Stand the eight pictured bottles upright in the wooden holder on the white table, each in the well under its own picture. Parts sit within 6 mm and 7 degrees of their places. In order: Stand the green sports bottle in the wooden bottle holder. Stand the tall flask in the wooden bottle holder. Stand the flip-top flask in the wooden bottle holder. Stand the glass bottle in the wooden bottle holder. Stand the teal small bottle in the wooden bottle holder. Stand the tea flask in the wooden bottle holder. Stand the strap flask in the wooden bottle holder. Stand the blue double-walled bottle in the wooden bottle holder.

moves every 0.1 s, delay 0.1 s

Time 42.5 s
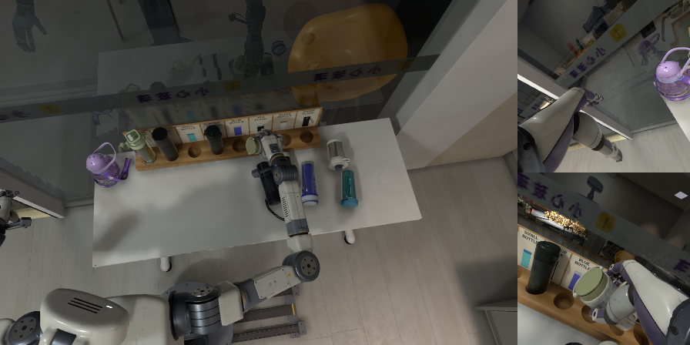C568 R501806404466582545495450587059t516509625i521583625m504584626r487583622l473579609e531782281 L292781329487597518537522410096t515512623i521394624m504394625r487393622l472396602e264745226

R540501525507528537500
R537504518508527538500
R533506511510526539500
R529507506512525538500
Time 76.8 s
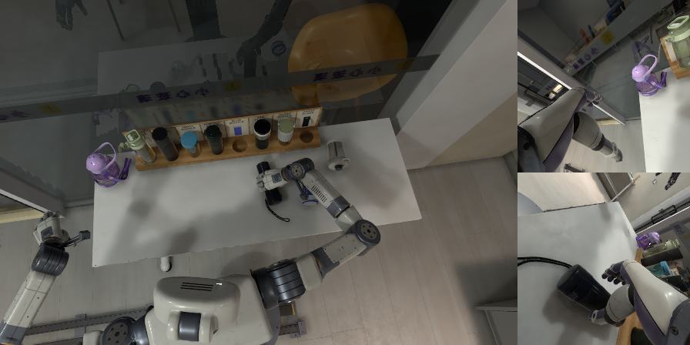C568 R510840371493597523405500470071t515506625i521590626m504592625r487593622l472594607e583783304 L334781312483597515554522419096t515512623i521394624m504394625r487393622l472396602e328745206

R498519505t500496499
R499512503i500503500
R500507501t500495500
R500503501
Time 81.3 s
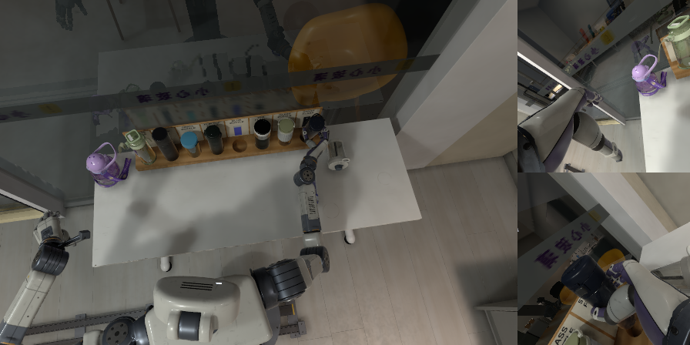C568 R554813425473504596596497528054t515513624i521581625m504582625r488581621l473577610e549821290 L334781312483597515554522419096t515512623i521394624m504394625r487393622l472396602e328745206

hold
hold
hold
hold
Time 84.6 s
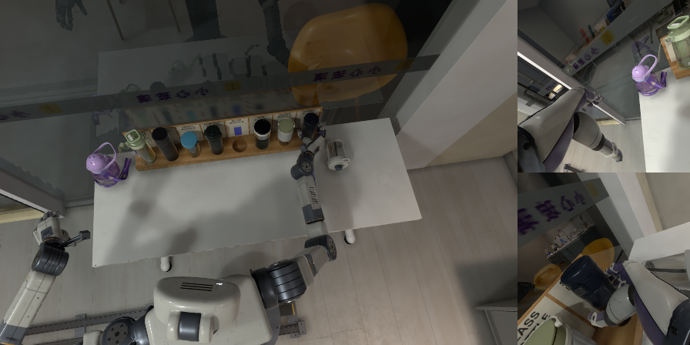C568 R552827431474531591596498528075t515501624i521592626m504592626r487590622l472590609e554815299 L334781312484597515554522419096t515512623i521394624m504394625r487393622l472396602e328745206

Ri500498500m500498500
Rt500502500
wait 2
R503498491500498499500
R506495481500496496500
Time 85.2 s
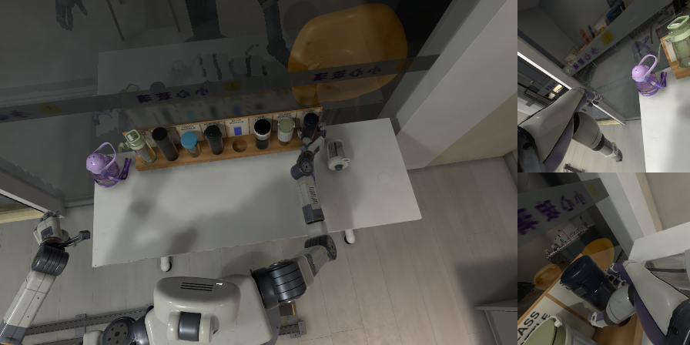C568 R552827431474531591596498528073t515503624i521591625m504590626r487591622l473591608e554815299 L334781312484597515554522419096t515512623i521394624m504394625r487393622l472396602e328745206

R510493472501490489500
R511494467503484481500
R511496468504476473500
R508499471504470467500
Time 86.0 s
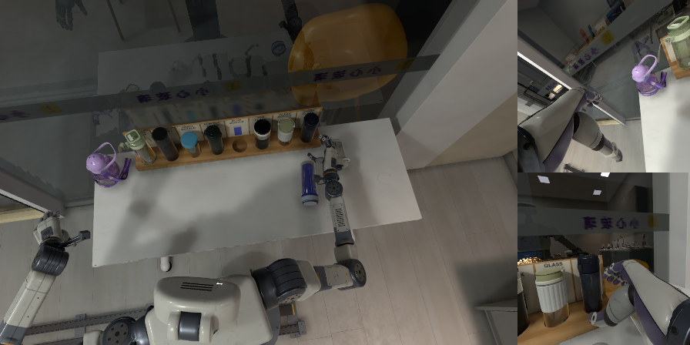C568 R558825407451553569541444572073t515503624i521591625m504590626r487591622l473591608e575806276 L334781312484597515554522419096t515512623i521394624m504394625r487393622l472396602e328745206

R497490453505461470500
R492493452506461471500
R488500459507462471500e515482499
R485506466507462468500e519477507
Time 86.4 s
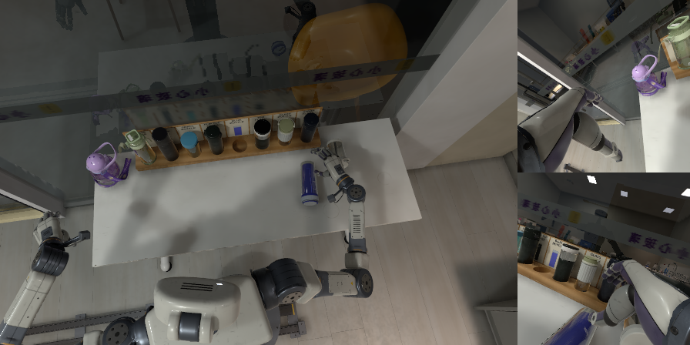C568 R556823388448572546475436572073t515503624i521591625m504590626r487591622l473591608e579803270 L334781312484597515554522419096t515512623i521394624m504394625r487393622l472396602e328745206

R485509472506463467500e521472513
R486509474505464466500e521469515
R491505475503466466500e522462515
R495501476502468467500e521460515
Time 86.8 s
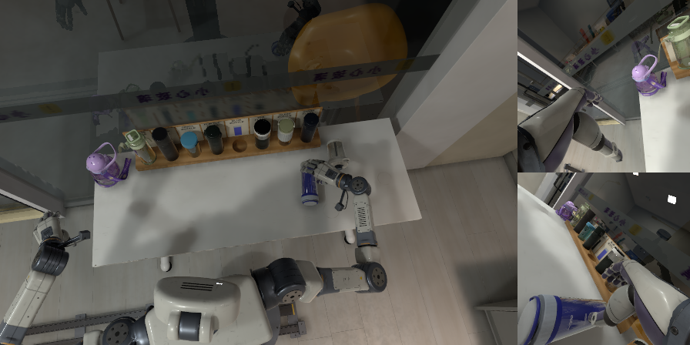C568 R551827375468590530419458540073t515503624i521591625m504590626r487591622l473591608e587792273 L334781312483597515554522419096t515512623i521394624m504394625r487393622l472396602e328745206

R498500479500473471500e516464514
R500501483499479476500e512470512
R501505490499485483500
R501508495499490489500
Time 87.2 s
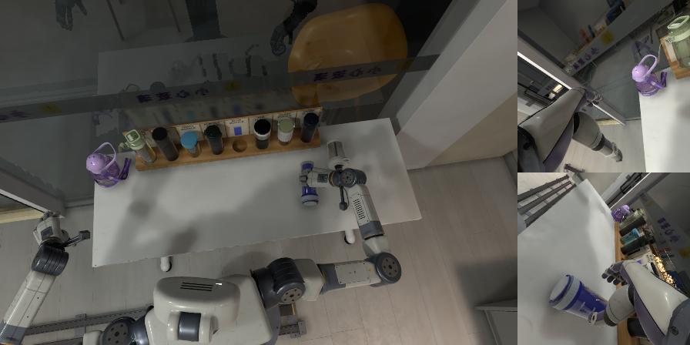C568 R552828367495597523401493507073t515503624i521591625m504590626r487591622l473591608e594778278 L334781312484597515554522419096t515512623i521394624m504394625r487393622l472396602e328745206

R501506498
hold
R500500500500500500500
R500500500
hold
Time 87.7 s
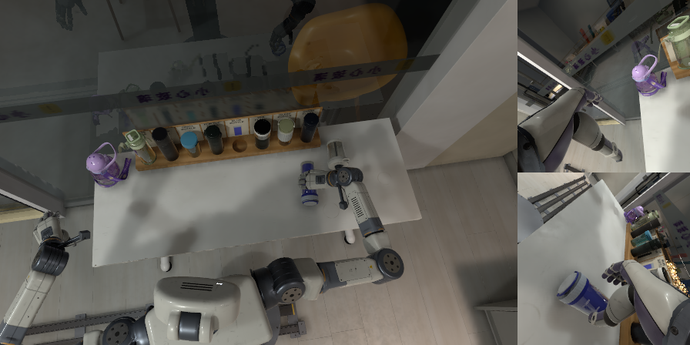C568 R552830366500597522400500501073t515503624i521591625m504590626r487591622l473591608e595775280 L334781312483597515554522419096t515512623i521394624m504394625r487393622l472396602e328745206

R500507502t500496500i500504500m500505500r500504500l500505498
R500518505500499500500
R500527507r500504500
R499530507500499500500
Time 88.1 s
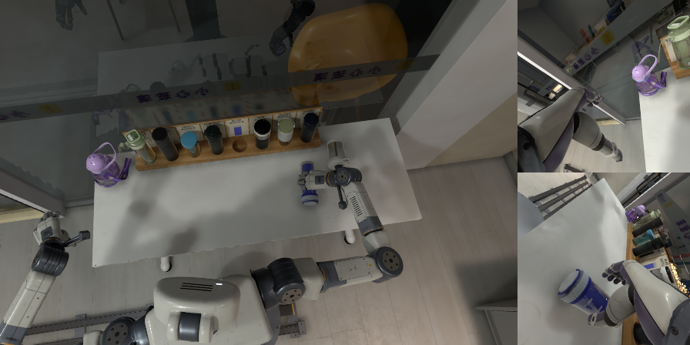C568 R552834367500597522400500500080t515500624i521594626m504595626r487595622l473596607e594775282 L334781312483597515554522419096t515512623i521394624m504394625r487393622l472396602e328745206

R499527506e496505510
R499521505
R500515503
R500509502
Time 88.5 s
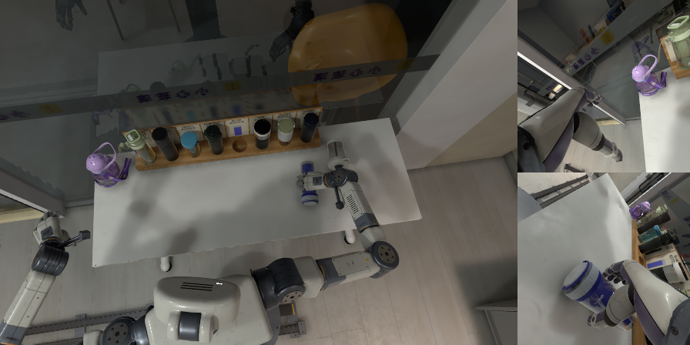C568 R552845370500598522400500500081t515499624i521595626m504595626r487596622l473596606e593777286 L334781312483597515554522419096t515512623i521394624m504394625r487393622l472396602e328745206

R500505501
hold
hold
hold
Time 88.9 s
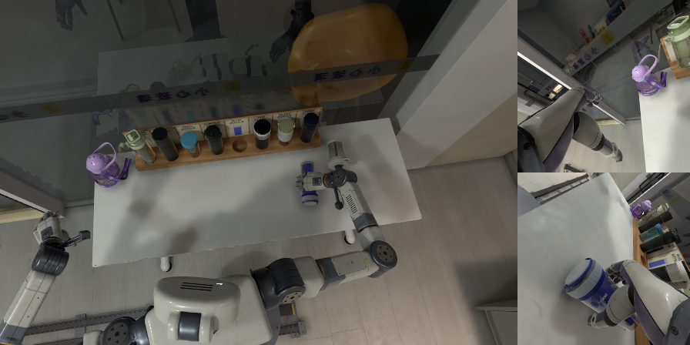C568 R552846370500597522400500500081t515499624i521595626m504595626r487596622l473596606e592778286 L334781312484597515554522419096t515512623i521394624m504394625r487393622l472396602e328745206

R500501500t500512500i500489500m500489500r500488500l500490503
R500502500l500489503
Rt500512500i500489500m500489500r500488500l500490502
Rt500501500i500502500m500492500r500488500l500488500
Rt500513500i500495500m500498499r500499500l500498500
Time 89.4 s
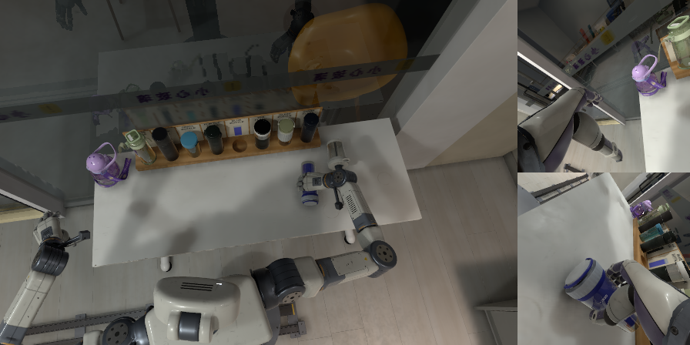C568 R552847370500597522400500500064t515507624i521586626m504586626r487585622l473585609e592779286 L334781312484597515554522419096t515512623i521394624m504394625r487393622l472396602e328745206

Rt501528497i500488500m500496499r500498500
Rt501541492i499481498m501494498r501497499
Rt502537492m501491498r501496499
Rt502537492i499480497m501488498l500499500
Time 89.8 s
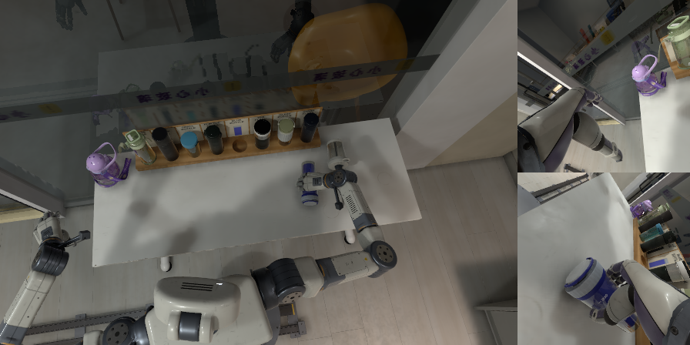C568 R552847370500597522400500500061t516509625i521585626m504586625r487585622l473583609e592779286 L334781312483597515554522419096t515512623i521394624m504394625r487393622l472396602e328745206

R499498500m500488498
R497489501499501502500t501536492r500494500
R493479504498504504500
R483472511496512511500
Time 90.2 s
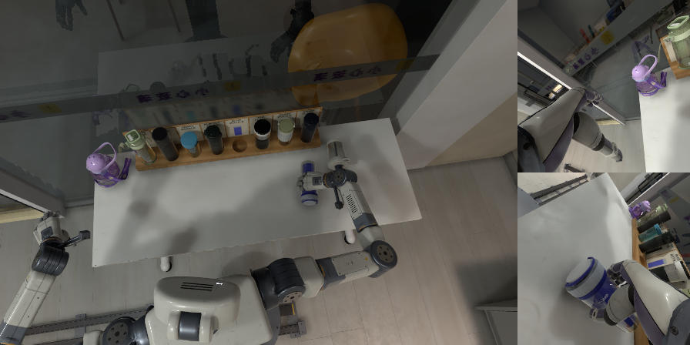C568 R551844370499598522400498501061t516510625i521585625m504586625r487585621l473582609e592778286 L334781312483597515554522419096t515512623i521394624m504394625r487393622l472396602e328745206

R470471517494519518500e496507504
R458474523492527526500e492517502
R451479526491531531500e487527499
R447480524490533534500e484532495
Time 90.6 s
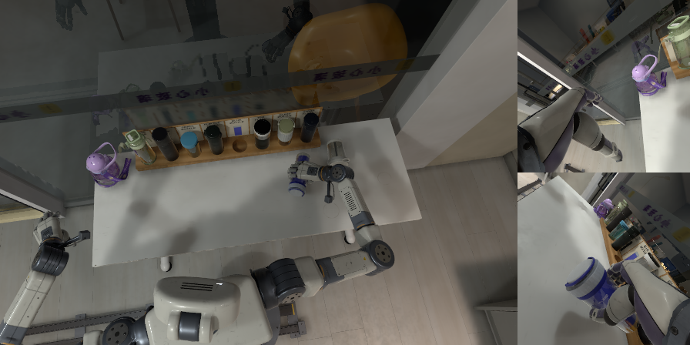C568 R537834377477596516409473531061t516510625i521585625m503586625r487585622l473582609e591781288 L334781312483597515554522419096t515512623i521394624m504394625r487393622l472396602e328745206

R444478519489532535500e484531492
R445473513487531537500e486527489
R446470509486529538500t500536492r501495500e488522489
R450468507486528538500e493513494
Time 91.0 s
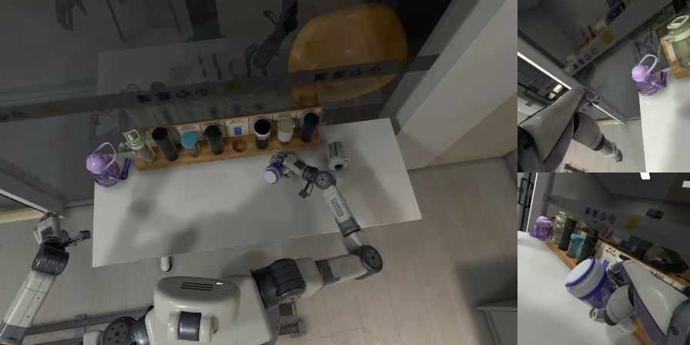C568 R514823385441578519452447570061t516509625i521585625m503586625r487585622l473582609e585792285 L334781312483597515554522419096t515512623i521394624m504394625r487393622l472396602e328745206

R453470507485527538500e498501504
R460476510485527538500e500494516
R465481514486528539500e493501523
R472491519486531537500e477522521
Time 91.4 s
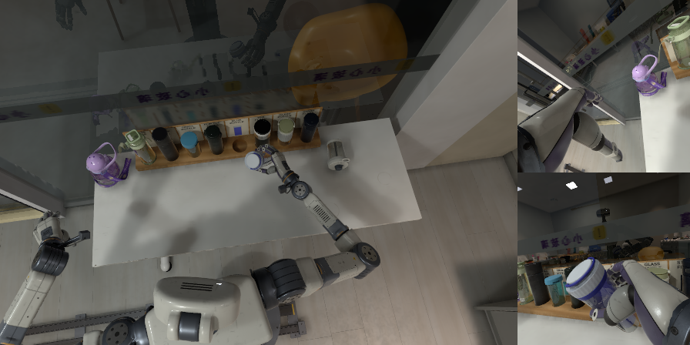C568 R495811389417545533510454588061t515509625i521585625m503586625r487585622l473582609e583793287 L334781312483597515554522419096t515512623i521394624m504394625r487393622l472396602e328745206

R475495523488533534500
R476500523490536529500
R476501522493540525500
R477501520496542519500
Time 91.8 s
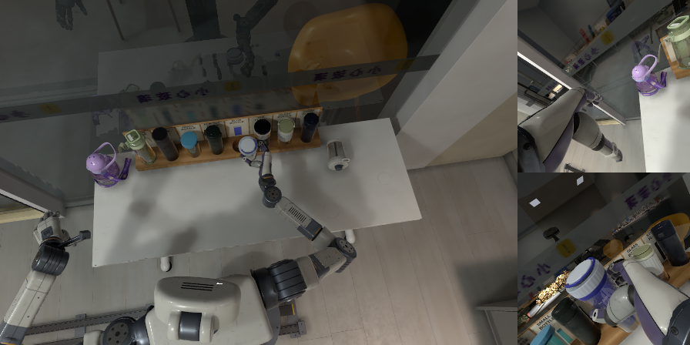C568 R486808400428515567566485574061t515509624i521585625m503586625r487585622l473582609e568808294 L334780312483597515554522419096t515512623i521394624m504394625r487393622l472396602e328745206

R477501518499542513500
R480503518502537507500
R482506520503530503500e426502524
R489506519503518501500t500537492i500481498m501489499e462491528
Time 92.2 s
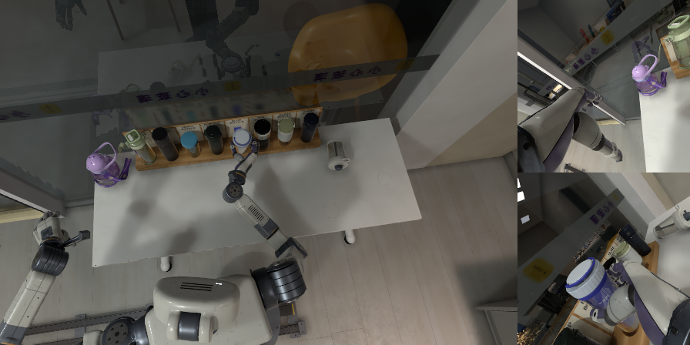C568 R479809408471506595596499529061t515509624i521585625m503586625r487585622l473582609e528825297 L334781312483597515554522419096t515512623i521394624m504394625r487393622l472396602e328745206

R494505516502509500500e486489525
R499504509e498494515
hold
R500500500
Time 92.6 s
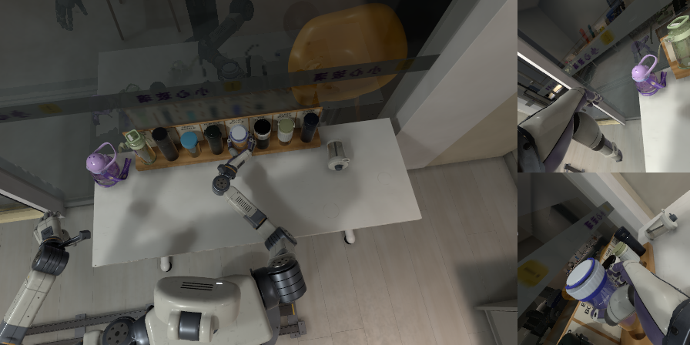C568 R477811414483503598598499517061t513509624i521585625m504586625r487586622l473582609e518822307 L334781312483597515554522419096t515512623i521394624m504394625r487393622l472396602e328745206

hold
hold
R499508502499500501500
R498515503499500502500t503536492r501495499
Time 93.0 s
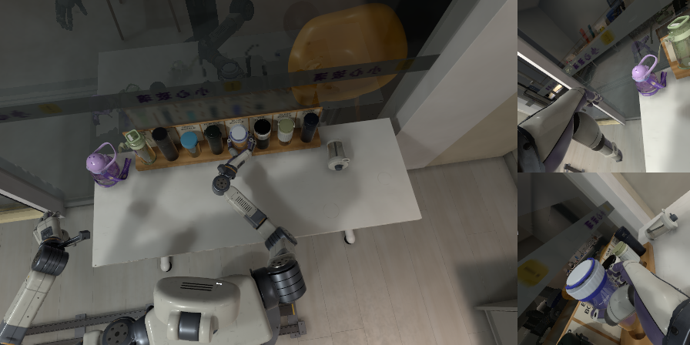C568 R477811414483504598598499518061t513509624i521585625m504586625r487586622l473582609e518822307 L334781312483597515554522419096t515512623i521394624m504394625r487393622l472396602e328745206

R498517501
R499513498
R500510495
R500507495499500500500
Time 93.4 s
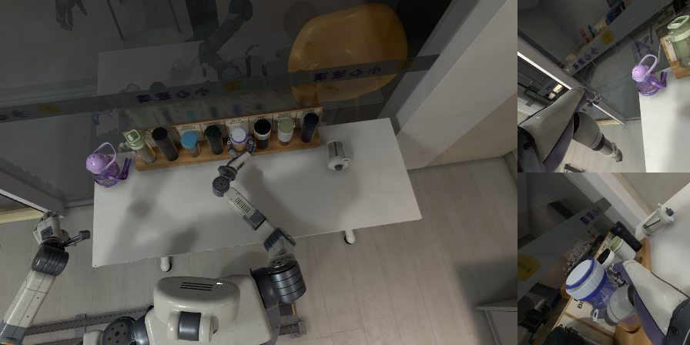C568 R477817414483504598598501517061t514509624i521585625m504586625r488586621l473582609e517823306 L334781312484597515554522419096t515512623i521394624m504394625r487393622l472396602e328745206

R500507499497500500500
R499507505494500499500
R498507512489500498500e499493513
R497506516486500498500e500489520
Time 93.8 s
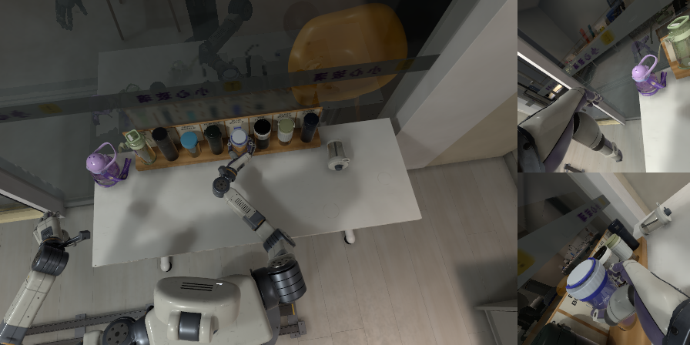C568 R476821415483510598598501517061t514510624i521585625m504586625r488586621l473582609e516823305 L334781312483597515554522419096t515512623i521394624m504394625r487393622l472396602e328745206

R498506515486500498500e498490518
R499507512488500498500t504536492r500494500
R499506508492500499500
R499504505496500500500
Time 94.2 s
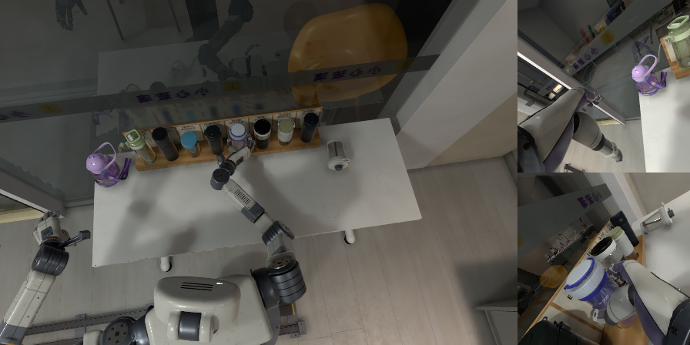C568 R476824420483527595599501517061t515509624i521585625m504586625r487585621l473582609e515819312 L334781312483597515554522419096t515512623i521394624m504394625r487393622l472396602e328745206

R500503502498500500500
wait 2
Rt501519498i499490499m500494499r500497500
Rt499500500i500499500m500499500r500501500
Rt500498500i500502500m500502500r500502500l500502500
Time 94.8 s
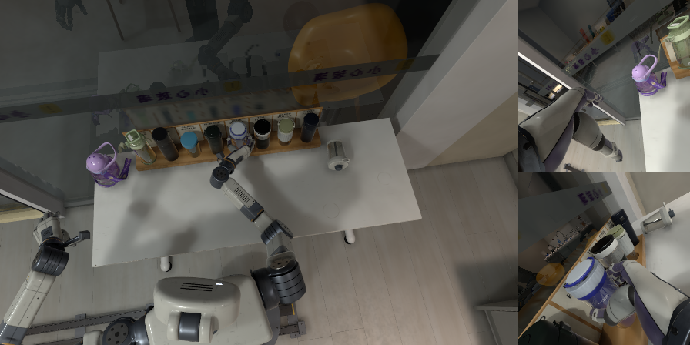C568 R476825421483530594599501517061t516509624i522585625m504586625r487585622l473582609e514819313 L334781312484597515554522419096t515512623i521394624m504394625r487393622l472396602e328745206

Rt500496500i500504500m500504500r500504500l500503500
Rt500489499i500511500m500511500r500510500l500511498
Rr500507500l500511498
Rt500494500i499504500m500503500
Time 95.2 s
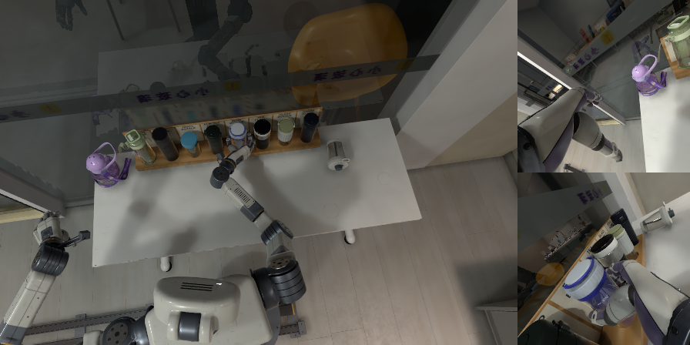C568 R476825421483530594599502517072t516504624i522590625m504591625r487590622l473587609e514819313 L334781312484597515554522419096t515512623i521394624m504394625r487393622l472396602e328745206

Rt500501500
R500498496
R502496489i500499500
R504492478500501501500l499502499
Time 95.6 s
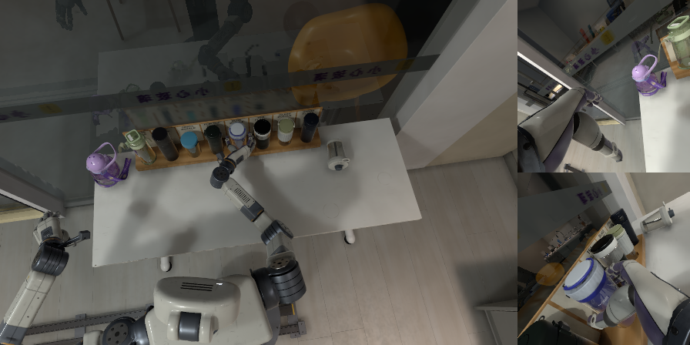C568 R476825421483530594599502517080t515499624i521594625m504594625r487594622l473593608e514819312 L334781312483597515554522419096t515512623i521394624m504394625r487393622l472396602e328745206

R507487468501502503500
R508480459502501505500e517511477
R510473453503500506500e523511474
R510469451503497504500e525509474
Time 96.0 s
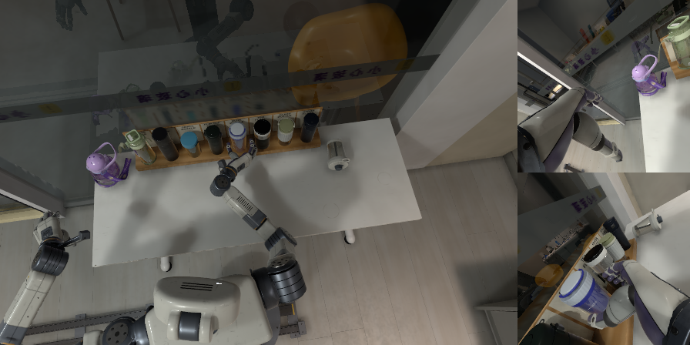C568 R478820409483528594599505516079t515500624i521594625m504594625r487594622l473592608e519823305 L334781312484597515554522419096t515512623i521394624m504394625r487393622l472396602e328745206

R508468450502494498500e527506476
R506470455500495494500e521503482
R505473462498499494500e509502489
R503479470497503496500
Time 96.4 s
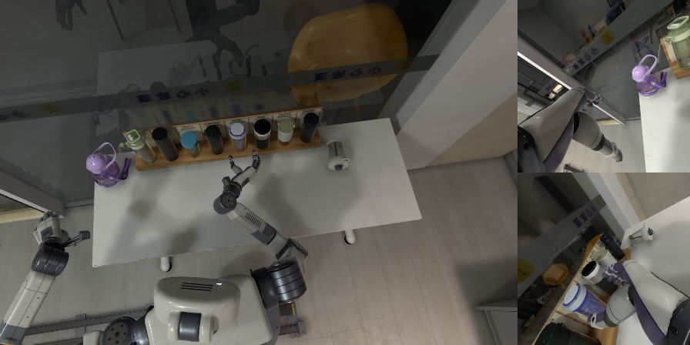C568 R481807389478527594598505521079t515500624i521594625m504594625r487594622l473592608e529825296 L334780312484597515554522419096t515512623i521394624m504394625r487393622l472396602e328745206

R501486479498504498500
R500492487500503499500
R500496494500502500500
hold
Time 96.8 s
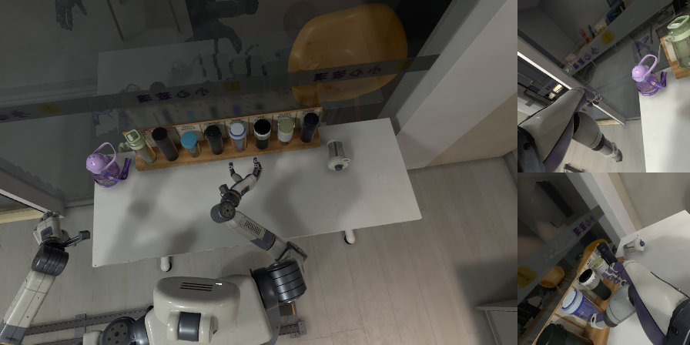C568 R482801379483530594598502518079t515500624i521594625m504594625r487594622l473592608e527826293 L334781312484597515554522419096t515512623i521394624m504394625r487393622l472396602e328745206

hold
hold
hold
hold
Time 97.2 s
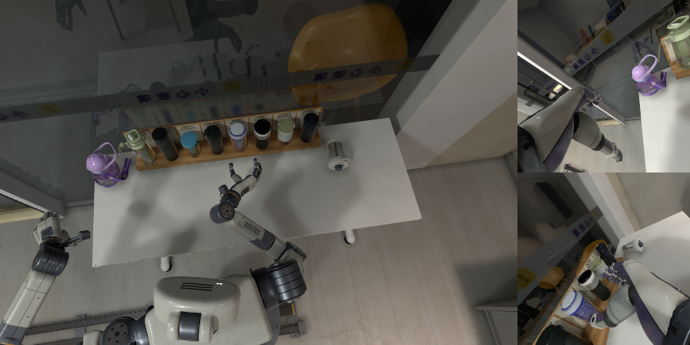C568 R482801379483530594599502517079t515500624i521594625m504594625r487594622l473592608e527827293 L334781312484597515554522419096t515512623i521394624m504394625r487393622l472396602e328745206

hold
hold
hold
hold
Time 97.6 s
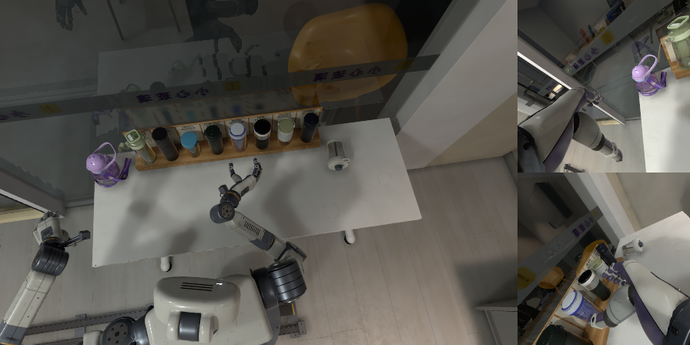C568 R482801379483530594599502517079t515500624i521594625m504594625r487594622l473592608e527827293 L334781312484597515554522419096t515512623i521394624m504394625r487393622l472396602e328745206

hold
hold
hold
hold
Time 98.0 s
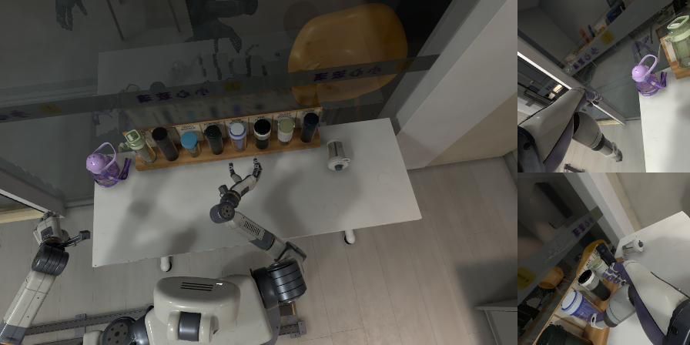C568 R482801379483530594599502517079t515500624i521594625m504594625r487594622l473592608e527827293 L334781312484597515554522419096t515512623i521394624m504394625r487393622l472396602e328745206

done
